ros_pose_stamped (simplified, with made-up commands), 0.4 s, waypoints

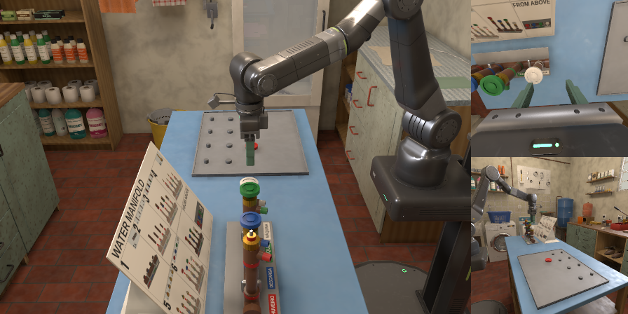R 590 160 239, 0 0 -100, 0 -100 0, 66. Base. Camera 602 1077 791, 2 -85 -52, -100 -1 -3
pose: {position: {x: 0.5901, y: 0.1603, z: 0.2395}, orientation: {x: -1.000, y: -0.002, z: 0.001, w: 0.002}}
gripper: {position: 0.0657}
base: {forward: 0.0000, left: 0.0000, turn_left: 0.000}

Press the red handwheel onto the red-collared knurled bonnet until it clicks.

pose: {position: {x: 0.5861, y: 0.0242, z: 0.1822}, orientation: {x: -1.000, y: -0.002, z: 0.001, w: 0.000}}
base: {forward: 0.0000, left: 0.0000, turn_left: -0.001}
